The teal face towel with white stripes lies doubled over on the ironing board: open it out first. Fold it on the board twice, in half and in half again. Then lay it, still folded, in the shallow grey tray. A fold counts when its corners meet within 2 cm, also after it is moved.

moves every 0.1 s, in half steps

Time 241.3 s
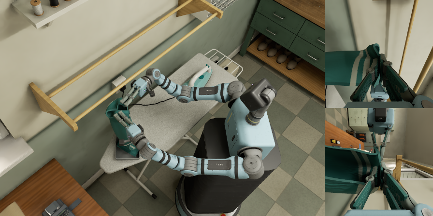C557 R478818462441500419500400500004e559856505 L472818443439503580498400502003e557849393

R500460480493498504500 L505460482
R500460480493500504500 L505460482503500503500
R502462479493500504500 L505460482503500503500
R502464479493500504500 L505464482503500503500
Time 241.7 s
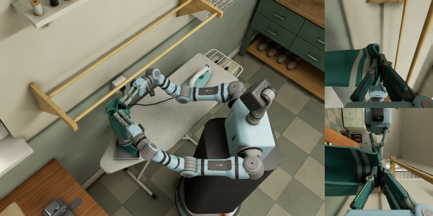C557 R478810458441495419503400505004e557853502 L472810439439501580499400501003e556845391

R502468476494498506500 L505466479503500503500
R501472472494498506500 L505468476506500503500
R502474468493500504500 L505474470
R504476463494500503500 L505476465504502504500
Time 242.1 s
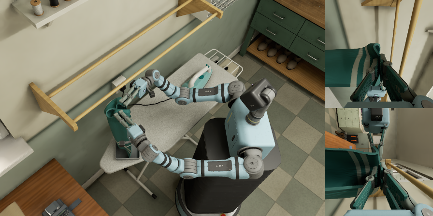C557 R478804452442489419506401509004e555851497 L473804434439499580501400499003e555843387

R505480462496500504500 L507478461
R504482463496500504500 L507482463504502502500
R502490476 L505488476
R502496493
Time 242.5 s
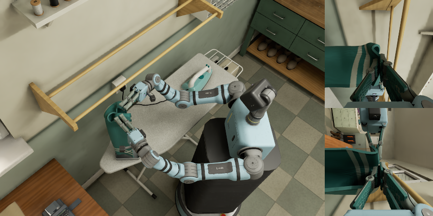C557 R478801446443486419508401512004e555851492 L474800428440497580502400497003e554841382

L500498503501500501500
hold
hold
L501500499
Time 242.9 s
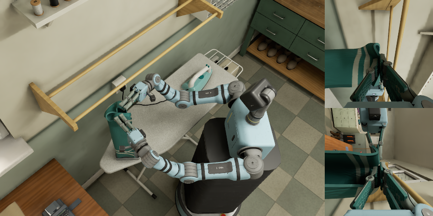C557 R478801446443486419508401512004e555851492 L474800428440496580502400497003e554841382

hold
hold
hold
hold
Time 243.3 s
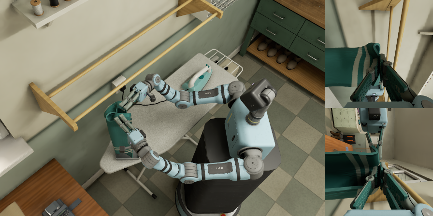C557 R479801445443486419508401512004e555851492 L474800427440496580502400497003e554842382

hold
hold
hold
hold
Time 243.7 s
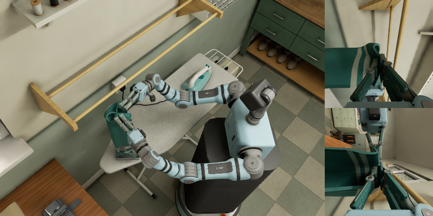C557 R478801446443486419508401512004e555851492 L474800428440496580502400497003e554842382

hold
hold
hold
hold
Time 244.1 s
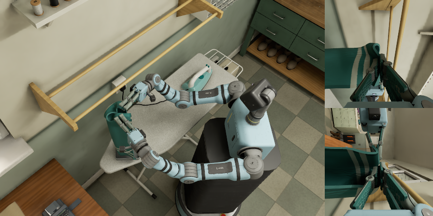C557 R479801446443486419508401512004e555851492 L474800427440496580502400497003e554842382

hold
hold
hold
hold
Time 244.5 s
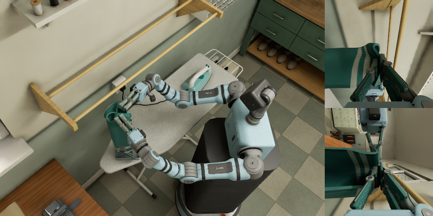C557 R479801446443486419508401512004e555851492 L474800427440496580502400497003e554842382

hold
hold
hold
hold
